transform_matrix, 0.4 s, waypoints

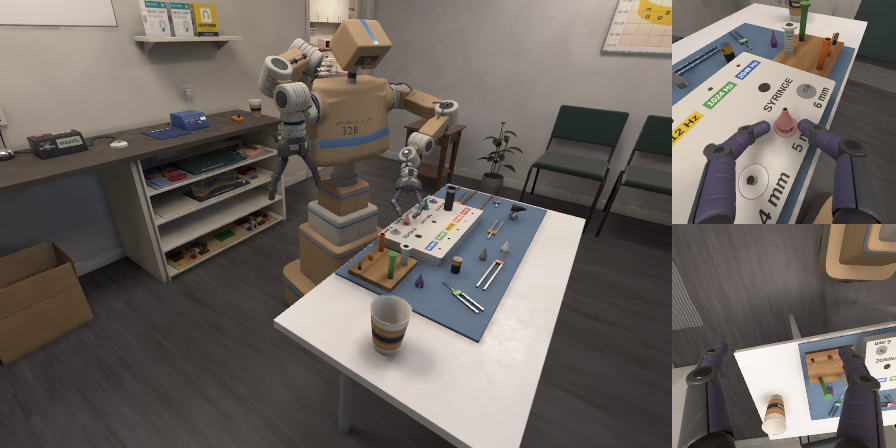R 418 -527 251, 0 0 -100, 0 100 0, 126, tips 0 -74 146, 0 74 147. L 487 -121 74, 56 -59 -59, -72 -69 1, 32, tips 0 24 146, 0 -24 146. Base. Camera 1163 -999 634, -67 56 -49, 63 78 2
right matrix: -1.000 0.001 -0.002 0.418 0.001 1.000 0.002 -0.527 0.002 0.002 -1.000 0.251; gripper: 0.126; thumb: 0.000 -0.074 0.146; index: 0.000 0.074 0.147
left matrix: 0.415 -0.720 0.556 0.487 -0.414 -0.694 -0.590 -0.121 0.811 0.015 -0.585 0.074; gripper: 0.032; thumb: 0.000 0.024 0.146; index: 0.000 -0.024 0.146
base: 0.000 0.000 0.000

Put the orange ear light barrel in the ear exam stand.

right matrix: -1.000 0.001 -0.001 0.417 0.001 1.000 0.002 -0.527 0.001 0.002 -1.000 0.251
left matrix: 0.415 -0.721 0.555 0.478 -0.415 -0.693 -0.590 -0.112 0.810 0.014 -0.586 0.115; gripper: 0.022; thumb: 0.000 0.021 0.145; index: 0.000 -0.019 0.146
